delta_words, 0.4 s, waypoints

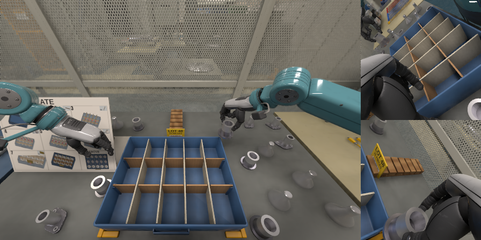R 190 324 345, 0 100 0, -52 0 85, 22, tips 16 21 124, 15 72 125, 6 44 64. L -260 334 219, 0 100 0, -100 0 -7, 36, tips 15 -12 125, 15 -82 126, 6 -44 75. Base. Head 0 41. Camera 1350, 0 66 75, 100 0 0

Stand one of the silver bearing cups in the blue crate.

R left 104 near 36 ccw 2 close 15t501513498i502487497m500501498 L right 0 open 1t500500500i500500500m500500500
